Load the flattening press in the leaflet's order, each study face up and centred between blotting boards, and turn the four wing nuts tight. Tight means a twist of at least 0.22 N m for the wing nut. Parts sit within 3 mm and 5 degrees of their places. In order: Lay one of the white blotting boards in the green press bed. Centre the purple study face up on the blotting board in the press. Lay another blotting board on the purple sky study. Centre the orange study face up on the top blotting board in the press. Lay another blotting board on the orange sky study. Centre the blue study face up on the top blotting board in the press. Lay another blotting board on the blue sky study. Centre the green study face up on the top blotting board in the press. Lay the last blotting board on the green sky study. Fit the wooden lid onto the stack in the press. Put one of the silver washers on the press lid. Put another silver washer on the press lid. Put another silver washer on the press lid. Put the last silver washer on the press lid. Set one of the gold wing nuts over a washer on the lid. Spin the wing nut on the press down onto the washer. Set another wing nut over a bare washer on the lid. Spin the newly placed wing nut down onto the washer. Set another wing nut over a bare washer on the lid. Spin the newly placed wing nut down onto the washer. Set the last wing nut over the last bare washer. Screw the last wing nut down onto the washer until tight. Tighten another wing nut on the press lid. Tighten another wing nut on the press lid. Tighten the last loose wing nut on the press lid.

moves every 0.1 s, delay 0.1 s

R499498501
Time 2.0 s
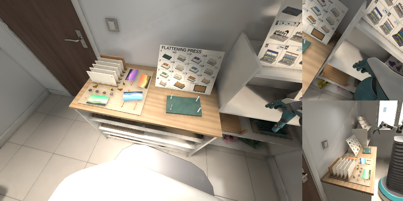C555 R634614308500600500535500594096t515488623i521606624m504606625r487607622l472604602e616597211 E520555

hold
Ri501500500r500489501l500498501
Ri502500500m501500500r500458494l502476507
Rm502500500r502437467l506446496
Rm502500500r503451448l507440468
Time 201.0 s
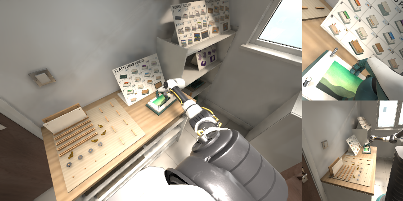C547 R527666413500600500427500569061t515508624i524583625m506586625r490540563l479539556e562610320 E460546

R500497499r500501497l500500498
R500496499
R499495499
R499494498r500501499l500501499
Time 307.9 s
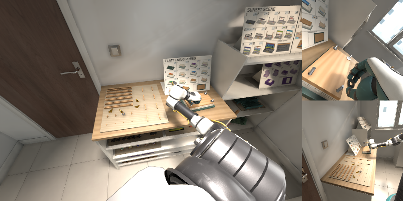C547 R581653391530595508592469524015t514532624i524563625m506562625r490543556l478542551e574615306 E460546

R493507506
R495507504
R498505501
R500503500500500501500
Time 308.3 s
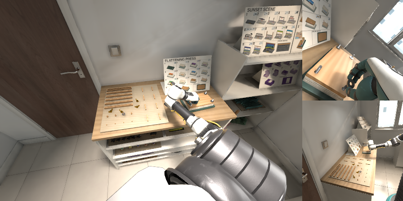C547 R579656393530595508592469524015t514532624i524562625m506562625r490543556l478542551e569617307 E460546

R502501500499500503500
R502500500499500505500
R502499500498500509500
R502499500497500513500
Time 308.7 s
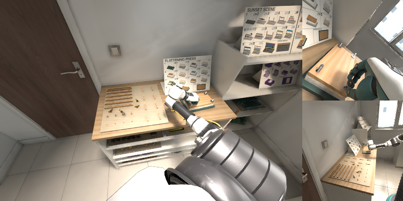C547 R579658393526596507593473524015t514532624i524562625m506562625r490543556l478542551e570616307 E460546

R502500500496500514500t502512497
R502500500496499513500t502514496i498494498m500493497
R501500500497499512500t502516495i498493498m500492496
R500499499498500509500t502517495i498492498
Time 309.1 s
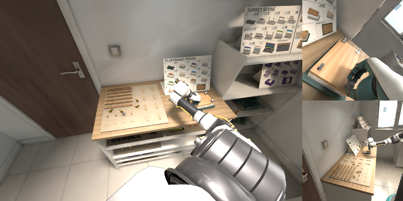C547 R580659394508600502596492526015t514532624i524562625m506562625r490543556l478542551e578610309 E460546

R500499499t501514496i499493498m500494497
R500499499499500502500t501512496i499494498m500495498
Rt501511497
hold
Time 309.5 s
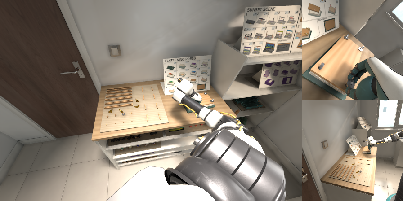C547 R579660393500600500597500526015t515532624i523563625m506562625r490543556l478542551e582606309 E460546

hold
R499500499
R499502499
R499504499
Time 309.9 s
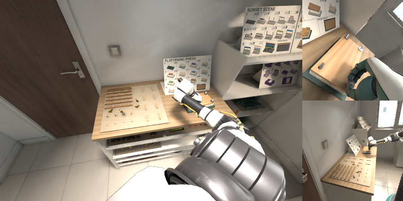C547 R580660393499600499597501526015t515532624i523562625m506562625r490543556l478542551e582606309 E460546

R499504500t500509498i499496499m500496499
Rt500503500i500499500m500499500
Rt500499500i500501500m500501500
Rt500497500i500503500m500503500
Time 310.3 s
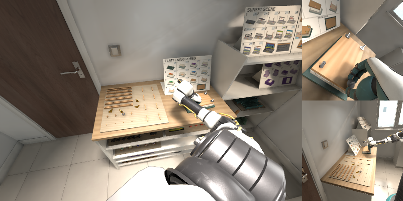C547 R579662394499600499597501526016t514531625i523563625m506562625r490543556l478542551e580607309 E460546

Rt500495500i500505500m500505500
Rt501493499i500507500m500507500r500498504l500498504
Rt501495499i500503500m500505500r500499503l500499503
Rt501498500r500498506l501498505
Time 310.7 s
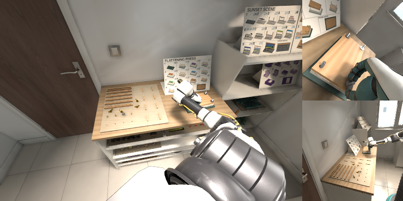C547 R579662394499600499597501526027t514526625i524568625m506568625r490542557l478541552e580607309 E460546

R499497499r500500504l501500503
R499489499r500500504l500500503
R499480499i500501500r500500502l500500502
R500474499r500500502
